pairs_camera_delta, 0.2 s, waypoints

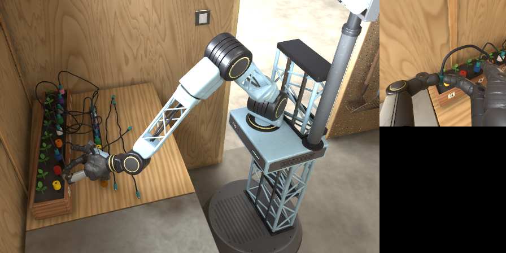R -447 154 1278, -95 14 27, 17 -51 84, 4, tips 0 -18 158, 30 95 176, 0 10 160, -30 94 177. Base. Camera 2073, 2 -75 -66

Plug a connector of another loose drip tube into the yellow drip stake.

position x=-51 y=+16 z=+34 rotation rx=+10.5 ry=+1.3 rz=+11.4 grip=-4 thumb thumb_x=+0 thumb_y=+25 thumb_z=-18 index index_x=+0 index_y=+0 index_z=+0 middle middle_x=+0 middle_y=-38 middle_z=-33 ring ring_x=+0 ring_y=-1 ring_z=+0 | base forward=+0 left=+0 turn_left=+0.0
